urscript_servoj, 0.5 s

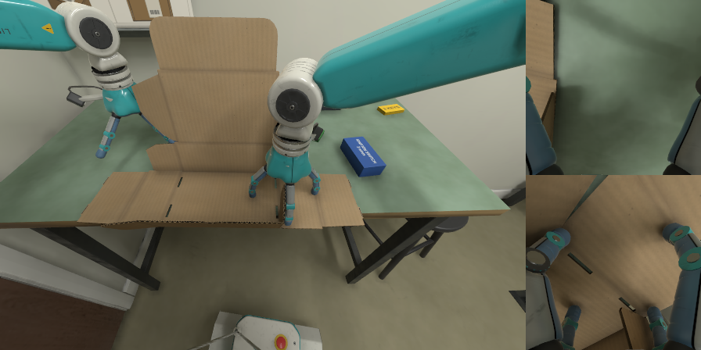R joints 72 10 -97 71 77 -62 -112, 404 2 814, 0 1 -100, -98 -20 -1, 115, tips 0 -61 124, 67 0 123, 0 67 123, -64 0 123. L joints 48 50 -60 75 -110 75 101, 499 350 854, 1 0 -100, 37 93 0, 126, tips 0 105 99, 104 0 100, 0 -105 99, -104 0 100. Torso joints 549. Base. Head 8 48. Camera 152 11 1142, 66 9 -74, 14 -99 0
servoj([1.2539, 0.1785, -1.6967, 1.2372, 1.3463, -1.0826, -1.9497]) # right
rq_move(23) # right
set_thumb([0.000, -0.061, 0.124]) # right
set_index([0.067, 0.000, 0.123]) # right
set_middle([0.000, 0.067, 0.123]) # right
set_ring([-0.064, 0.000, 0.123]) # right
servoj([0.8343, 0.8704, -1.0419, 1.3127, -1.9222, 1.3119, 1.7568]) # left
rq_move(0) # left
set_thumb([0.000, 0.105, 0.099]) # left
set_index([0.104, 0.000, 0.100]) # left
set_middle([0.000, -0.105, 0.099]) # left
set_ring([-0.104, 0.000, 0.100]) # left
set_torso([0.549])
set_base([0.000, 0.000, 0.0000])
set_head([0.1397, 0.8372])

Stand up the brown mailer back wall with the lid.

servoj([1.2361, 0.1522, -1.7049, 1.1764, 1.3489, -1.0941, -1.9254]) # right
rq_move(0) # right
set_thumb([0.000, -0.075, 0.120]) # right
set_index([0.065, 0.000, 0.124]) # right
set_middle([0.000, 0.065, 0.123]) # right
set_ring([-0.069, 0.000, 0.122]) # right
servoj([0.8357, 0.8654, -1.0430, 1.3050, -1.9177, 1.3152, 1.7515]) # left
set_thumb([0.000, 0.105, 0.100]) # left
set_index([0.106, 0.000, 0.098]) # left
set_middle([0.000, -0.119, 0.070]) # left
set_ring([-0.105, 0.000, 0.099]) # left
set_base([0.000, 0.000, 0.0001])
set_head([0.1411, 0.8364])
